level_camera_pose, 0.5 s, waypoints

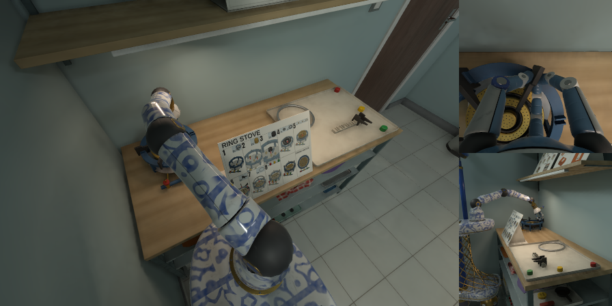R -279 674 732, -9 88 46, 99 12 -3, 3, tips 0 -12 146, 6 6 143, -5 6 144. Base. Camera 1600, 0 79 61, 100 0 0
R430668433491588546599512497003t500500500i500500500m500500500 B500500500

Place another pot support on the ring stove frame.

R429670433498589546600504497005t500519489i484488488m517487487
